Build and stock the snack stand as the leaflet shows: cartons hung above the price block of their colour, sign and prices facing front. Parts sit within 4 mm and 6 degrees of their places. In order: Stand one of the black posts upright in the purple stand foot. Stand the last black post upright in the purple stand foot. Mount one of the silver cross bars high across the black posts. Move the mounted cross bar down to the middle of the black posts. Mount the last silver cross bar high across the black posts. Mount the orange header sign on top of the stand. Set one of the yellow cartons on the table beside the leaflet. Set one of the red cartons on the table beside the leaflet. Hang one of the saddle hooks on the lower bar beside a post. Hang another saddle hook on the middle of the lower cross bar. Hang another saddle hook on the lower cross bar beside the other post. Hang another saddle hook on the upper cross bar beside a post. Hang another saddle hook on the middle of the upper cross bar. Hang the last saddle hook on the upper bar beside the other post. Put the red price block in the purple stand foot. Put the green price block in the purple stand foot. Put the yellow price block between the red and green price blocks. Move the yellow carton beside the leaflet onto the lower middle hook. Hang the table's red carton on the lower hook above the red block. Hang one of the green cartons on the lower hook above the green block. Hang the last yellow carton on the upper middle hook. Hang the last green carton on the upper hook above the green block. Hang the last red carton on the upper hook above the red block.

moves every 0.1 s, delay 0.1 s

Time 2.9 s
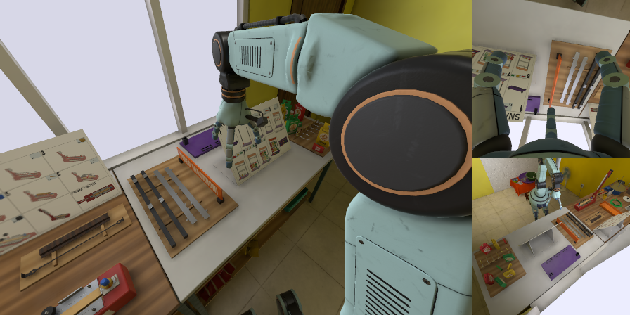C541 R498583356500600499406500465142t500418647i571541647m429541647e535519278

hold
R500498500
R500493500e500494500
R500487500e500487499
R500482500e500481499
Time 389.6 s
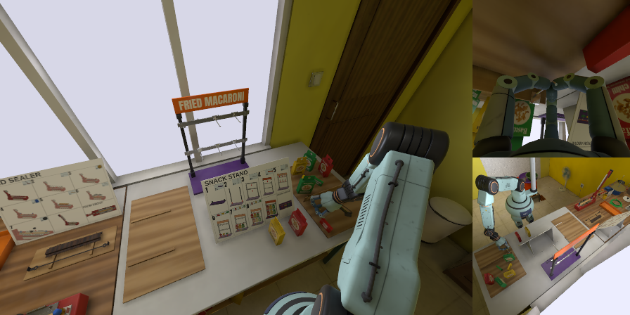C541 R600693372473592527410485460002t500490632i508506632m495504632e590559323

R500498500
hold
hold
hold
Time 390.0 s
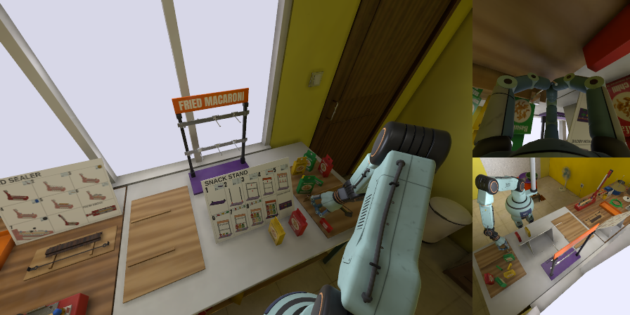C541 R600693372472592528410485460002t500490632i508506632m495504632e590559323

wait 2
R500499500
R500497500
R500494500
R500490500
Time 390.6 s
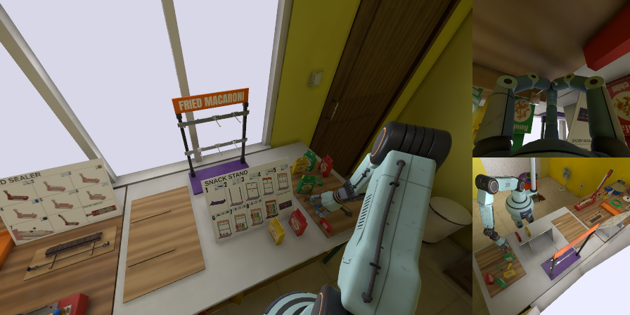C541 R600692372472592528410485460002t500490632i508506632m495504632e590558323

R500485500
R499479500501500500500
R498468504503500498500
R496458509505501495500
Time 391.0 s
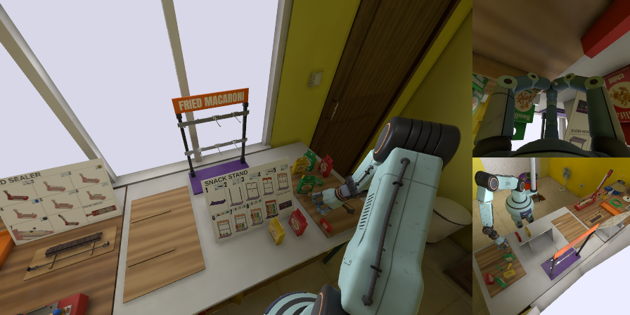C541 R600686372472592528410485460002t500490632i508506632m495504632e588554320

R487451517508502491500
R478448524511503488500t500504497
R472450526512505487500
R471453526511506487500
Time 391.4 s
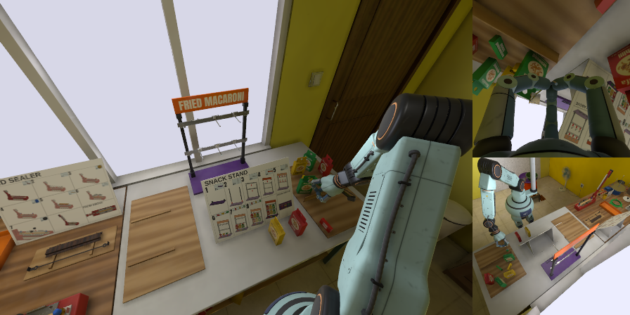C541 R595666379485591540408501462002t500490632i508506632m495504632e576538313

R471455524510506488500
R471457522510505489500t500505497i495497497m504495496
R472459520509505491500
R471459518508506492500
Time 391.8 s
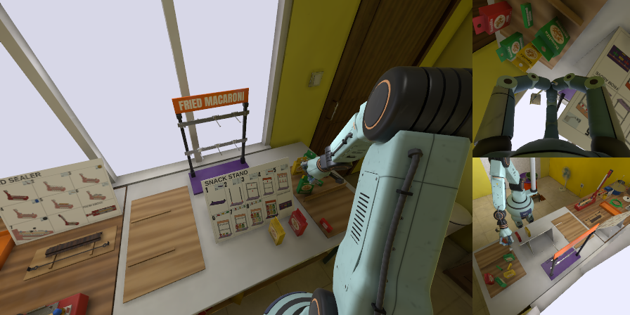C541 R584646390505584554407524472002t500490632i508506632m495504632e560527304

R469459517508506494500
R467461514506506496500
R466463512505506497500
R464465509503505499500
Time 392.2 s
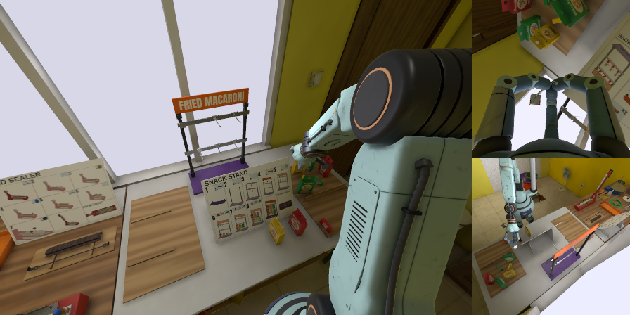C541 R571629397518576562408536484001t500490632i508506632m495504632e549521296

R460467507502505501500i495496496m504496497
R456469506501505502500
R450471504500504504500
R443472501498502506500
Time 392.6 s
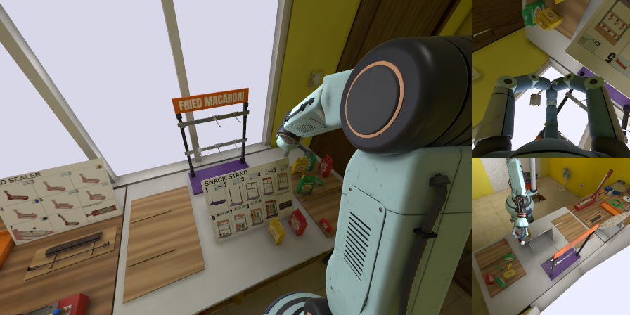C541 R554614401524574563407536492001t500490632i508506632m495504632e542518290

R440476499496500507500
R439480498494499509500t500506496i494496495m505495496
R438485497492497510500i493495494m506495495
R437488496491495510500i492495494
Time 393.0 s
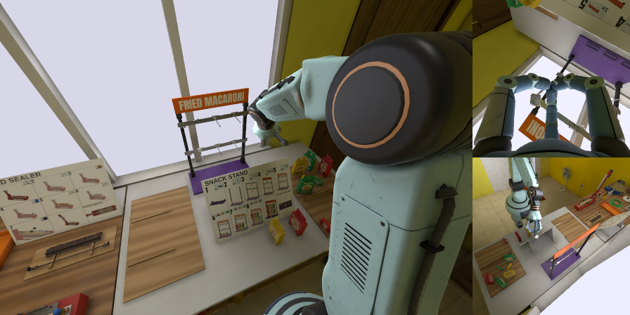C541 R528604400517580558404526492001t500490632i508506632m495504632e537518287

R437490496491493510500
R437492497491492511500
R438495498491491511500
R437496500491489512500
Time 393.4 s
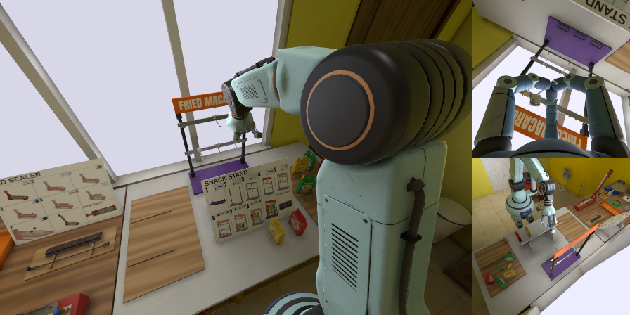C541 R500599398500588548402510481001t500490632i508505632m495504632e532520291

R437499504492488512500
R440502509493488511500
R447506520496490510500
R457508530499492509500
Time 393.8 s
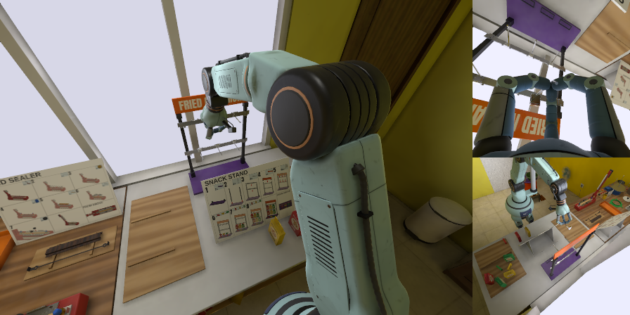C541 R472598399479591535407492465001t500490632i508505632m495504632e524527300

R471509533503495507500
R484508531506498505500
R493506523506500503500
R498504514504501502500
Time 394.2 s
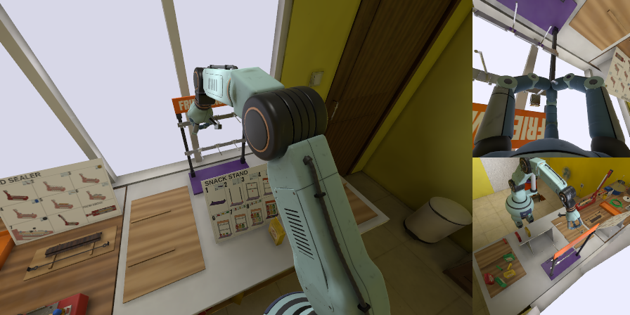C541 R457601411468588534411484457001t500490632i508505632m495504632e517537312

R500502507i494496495m505496496
R501501503t500505497i495496496m503497497
R501501501501500500500
hold
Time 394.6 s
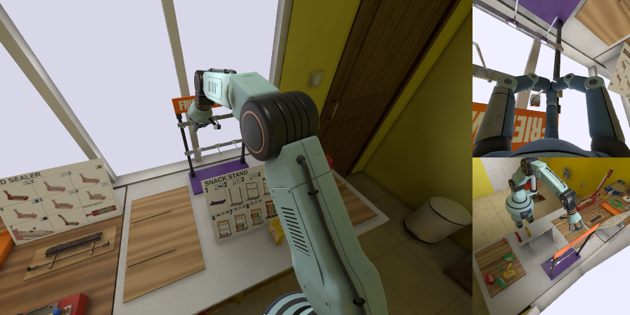C541 R456602415466586537411484457001t500490632i508505632m495504632e516539314

hold
R500502504500501503500
R500505507499501505500
R500507505
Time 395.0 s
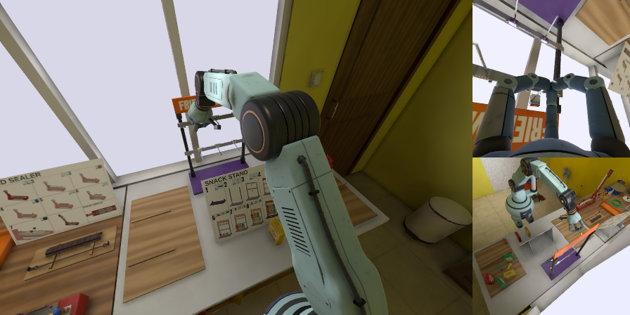C541 R456602415465586538411482458001t500490632i508505632m495504632e517539314

R500506503
R499505500
R499504500
R499503501
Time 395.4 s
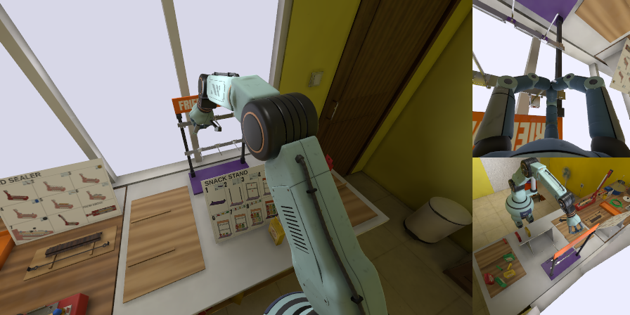C541 R456605417463585537411480458001t500490632i508505632m495504632e517541315

hold
R500500502
R499500502m504498498
R499500502
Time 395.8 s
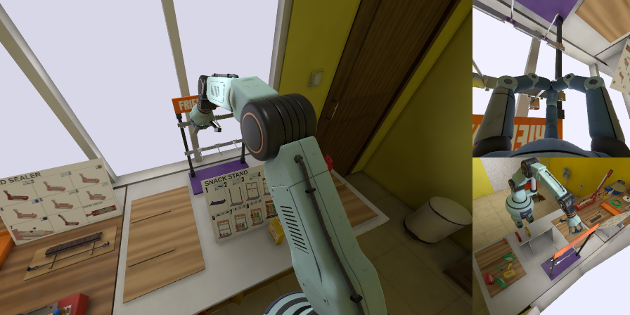C541 R456606417463585537411480458001t500490632i508505632m495504632e517541316

R499500503
R499499503
R499500502
R500499501497499499500
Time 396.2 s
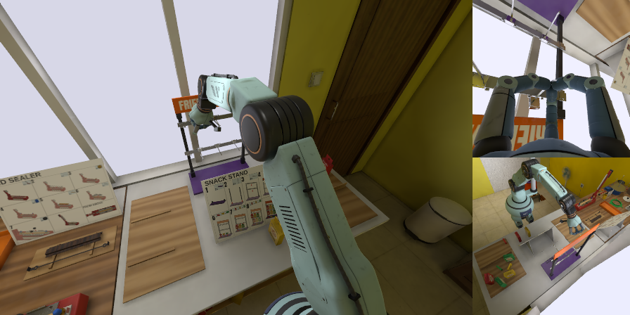C541 R456605418463585537411480458001t500490632i508506632m495504632e516542317

R501497501495498498500
R500497500494501498500
R498497499493504498500
R498496498491502497500
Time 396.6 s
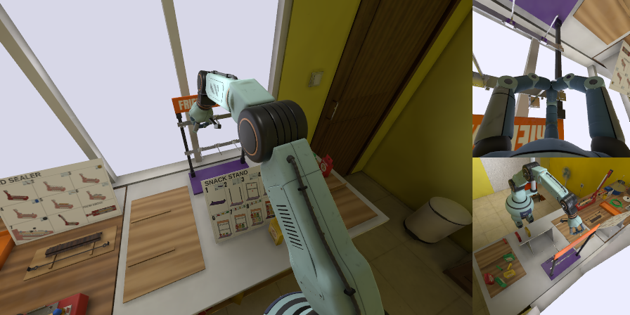C541 R456605418465588532411479459001t500490632i508506632m495504632e515546320

R501495499490499496500
R502497500492498497500
R501499499496499498500t499505496i494496495m505496496
R500499498498500499500t500504497i495497496m506496495
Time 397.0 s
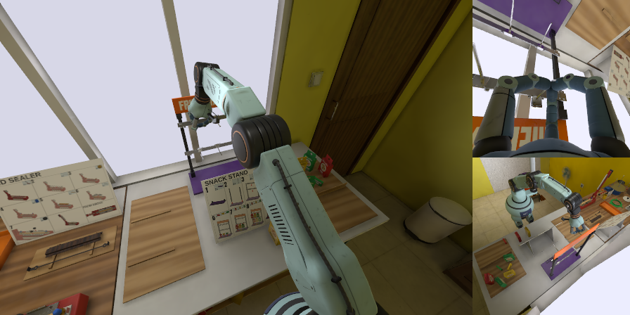C541 R456603417469593521410478462001t500490632i507505632m495505632e512557327

Ri496497497
Rm505496496
Rm504496496
hold
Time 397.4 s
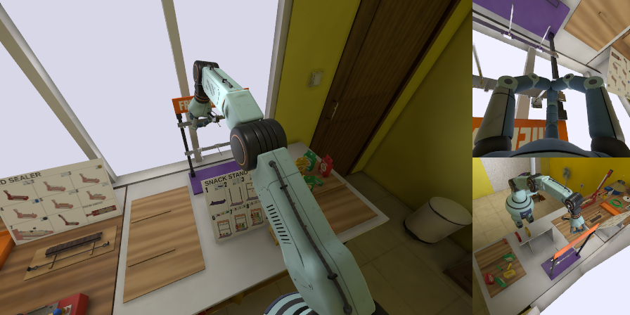C541 R456603417470593519410479463001t500490632i507505631m495504632e511560328

Rm505496495
hold
R500499500501500501500m504496496
R501499500502501501500
R501498499502501503500
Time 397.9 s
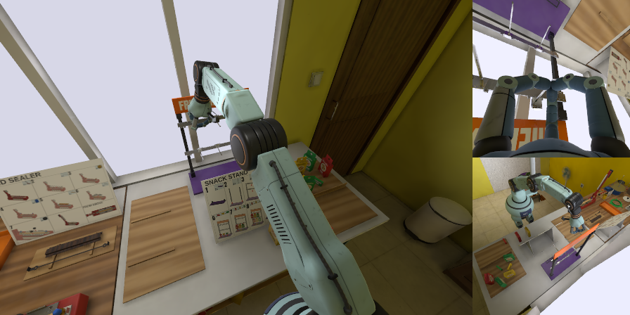C541 R456603417469593519410478463001t500490632i507505631m495504632e512559327

R501499498502502504500
R502500498503502504500
R501501497503502504500
R501500498502501502500
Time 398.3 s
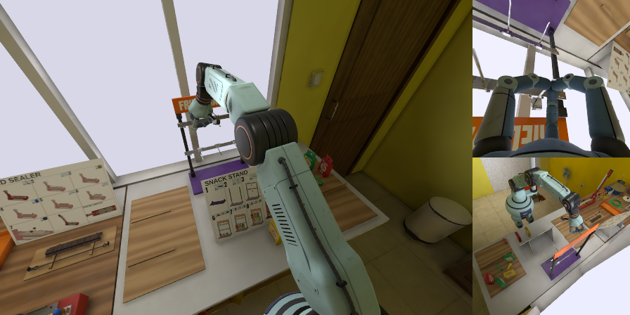C541 R456603417465591523410475464001t500490632i507505631m495504632e514551323

hold
hold
hold
hold
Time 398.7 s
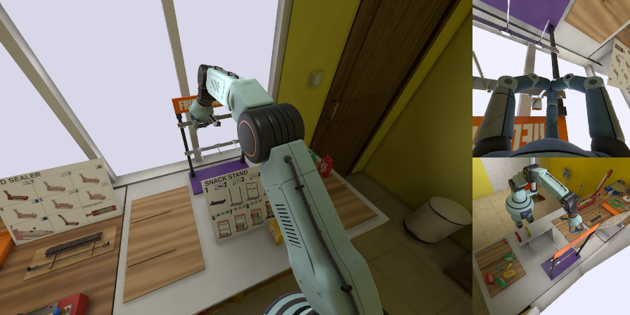C541 R456603416464590525410474464001t500490632i507505631m495504632e515548321

R500503500502500501500
R500506501503500501500
R500506501503500501500
R499505501
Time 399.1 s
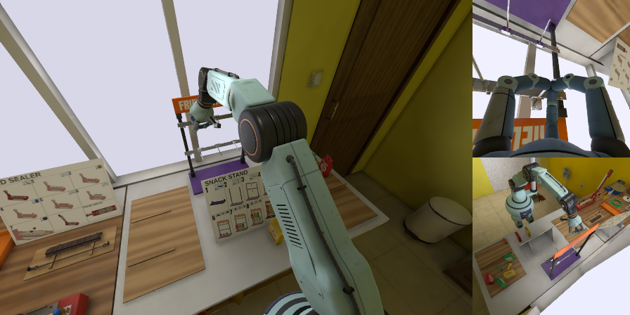C541 R456604417463589528410474464001t500490632i507505631m495504632e516546320

R499504501501500501500
hold
Rm505496496
R500500501
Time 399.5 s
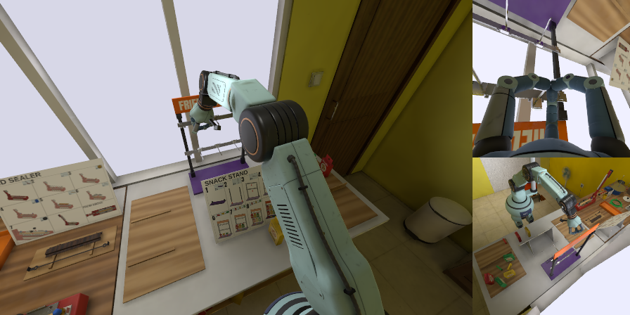C541 R456606417462588529411474463001t500490632i507505631m495504632e516546320

R499500502m504496496
R499500503
R499500502m505496496
R500500502m504496496
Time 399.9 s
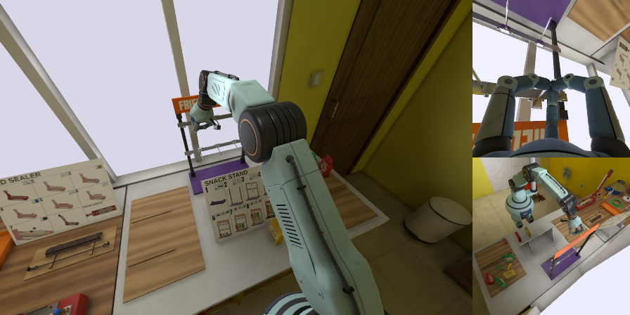C541 R456606418462588529411474463001t500490632i507505631m495504632e516547320

R499500502
R499500502
R500499501497499498500
R501497501493498497500
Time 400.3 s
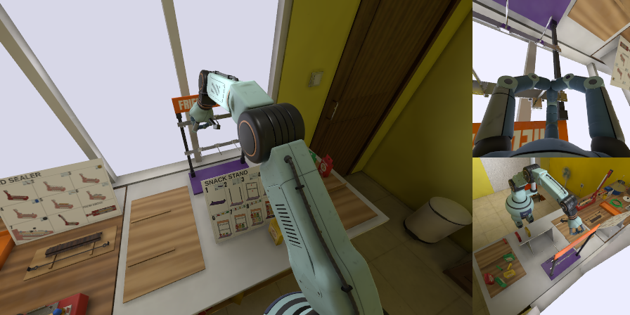C541 R455605418463588528411474463001t500490632i507505631m495504632e515548321

R500497500492500497500
R499498499493503498500t500505497i495496496m505495495
R499498498495502498500t500504498i496497497m504496496
R501498498496499498500
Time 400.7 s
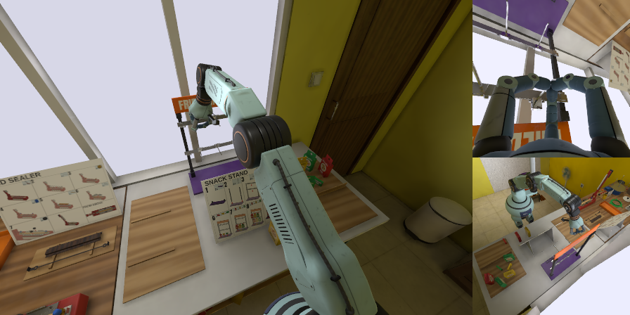C541 R456604418466592519409474467001t500490632i507505631m495504632e513557327

R501499499497499499500
R501500500497500499500t500505497i495497496m505495495
Rt500504497i496497497m504496496
Rm505496495
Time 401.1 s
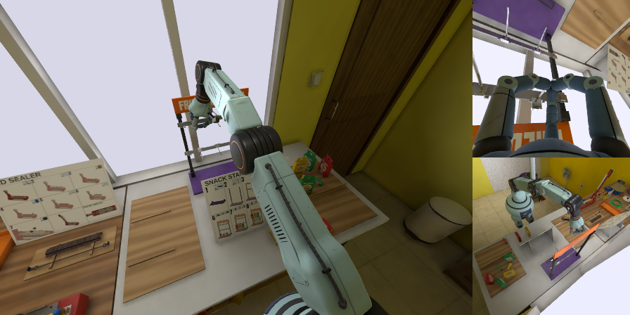C541 R456604417468594515409474467001t500490632i507505631m495504632e511566331

R500499499m504496496
hold
hold
hold
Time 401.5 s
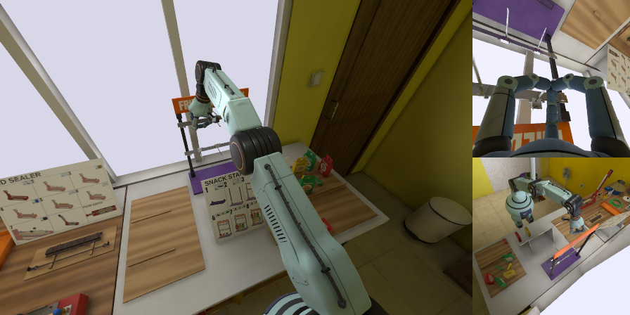C541 R456604417468594515409474467001t500490632i507505631m495504632e511567332

R500501500500499500500
R500501500500498501500
R500502500
R500502500
